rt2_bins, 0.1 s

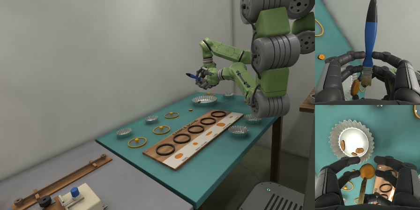R 481 -70 129, 0 1 -100, -99 -11 0, 28, tips 18 -22 131, 18 22 131, -18 25 131, -18 -25 131. L 502 17 197, 98 -2 -17, 15 -43 89, 10, tips 18 15 130, 18 -11 130, -18 -18 130, -18 19 130. Base. Camera -169 890 413, 75 -59 -30, -65 -74 -15

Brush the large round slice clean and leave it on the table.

0 128 128 128 128 128 128 199 128 128 128 128 128 128 128 128 128 128 128 128 128 134 131 128 128 128 255 128 128 128 128 128 128 128 128 128 128 128 128 128 128 128
